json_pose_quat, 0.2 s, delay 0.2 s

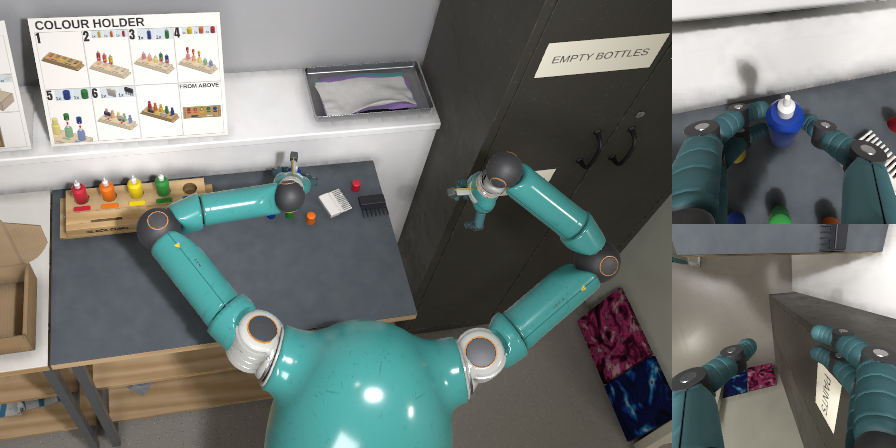R 451 -220 222, 25 6 -97, 94 22 25, 53, tips 0 -36 145, 12 34 147, -12 34 147. L 630 178 61, 76 -4 -65, -5 -100 0, 30, tips 0 25 146, 12 -22 147, -12 -22 147. Base. Camera -494 200 1526, 56 -8 -83, 3 -99 11
{"right": {"position": [0.451, -0.220, 0.222], "rotation": [0.078, 0.617, 0.777, 0.102], "gripper": 0.053, "thumb": [0.000, -0.036, 0.145], "index": [0.012, 0.034, 0.147], "middle": [-0.012, 0.034, 0.147]}, "left": {"position": [0.630, 0.178, 0.061], "rotation": [0.011, 0.908, -0.024, 0.419], "gripper": 0.030, "thumb": [0.000, 0.025, 0.146], "index": [0.012, -0.022, 0.147], "middle": [-0.012, -0.022, 0.147]}, "base": [0.000, 0.000, 0.000]}

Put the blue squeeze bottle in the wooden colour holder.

{"right": {"thumb": [0.000, -0.035, 0.145]}, "left": {"gripper": 0.013, "thumb": [0.000, 0.013, 0.142], "index": [0.012, -0.014, 0.144], "middle": [-0.012, -0.012, 0.144]}}
